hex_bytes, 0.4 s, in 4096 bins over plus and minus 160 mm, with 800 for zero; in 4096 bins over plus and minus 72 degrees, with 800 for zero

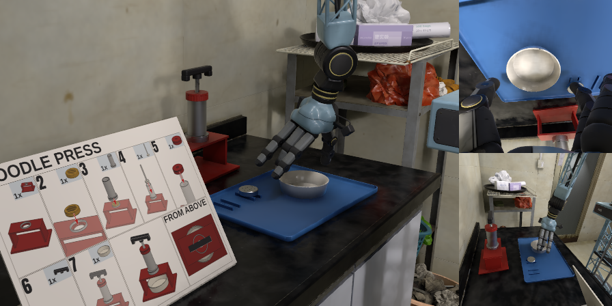R 189 456 1383, -19 96 19, -77 -2 -64, 142, tips 0 -84 176, 30 125 157, 0 81 178, -30 124 157. Camera 537, 0 30 95, 100 -1 0

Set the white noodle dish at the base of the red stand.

8877BF99F80080080010E800800800800800800800800800800800800
